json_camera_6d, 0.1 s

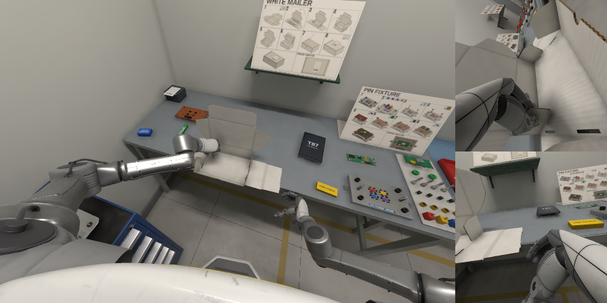R 256 237 758, -50 11 86, 62 -65 44, 85, tips 7 -23 128, 25 78 135, 6 78 136, -11 78 131. L -82 -3 864, -5 13 99, -99 15 -7, 0, tips 17 -41 134, 25 -55 135, 6 -54 133, -11 -53 129. Base. Head 10 50. Camera 1513, 0 -64 -77
{"right": {"position": [0.256, 0.237, 0.758], "rotation": [-0.609, -0.749, -0.263, 0.616, -0.655, 0.439], "gripper": 0.085, "thumb": [0.007, -0.023, 0.128], "index": [0.025, 0.078, 0.135], "middle": [0.006, 0.078, 0.136], "ring": [-0.011, 0.078, 0.131]}, "left": {"position": [-0.082, -0.003, 0.864], "rotation": [0.157, 0.980, -0.121, -0.987, 0.149, -0.066], "gripper": 0.000, "thumb": [0.017, -0.041, 0.134], "index": [0.025, -0.055, 0.135], "middle": [0.006, -0.054, 0.133], "ring": [-0.011, -0.053, 0.129]}, "base": [0.000, 0.000, 0.000], "head": [0.169, 0.880]}

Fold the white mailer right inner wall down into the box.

{"right": {"position": [0.250, 0.234, 0.761], "rotation": [-0.609, -0.749, -0.263, 0.615, -0.654, 0.439], "gripper": 0.081, "thumb": [0.007, -0.022, 0.129], "index": [0.025, 0.078, 0.135], "middle": [0.006, 0.078, 0.136], "ring": [-0.011, 0.078, 0.131]}, "left": {"position": [-0.083, -0.002, 0.868], "rotation": [0.158, 0.980, -0.123, -0.986, 0.151, -0.066], "gripper": 0.000, "thumb": [0.015, -0.058, 0.128], "index": [0.022, -0.045, 0.131], "middle": [0.006, -0.050, 0.131], "ring": [-0.011, -0.049, 0.127]}, "base": [0.000, 0.000, 0.000], "head": [0.171, 0.879]}
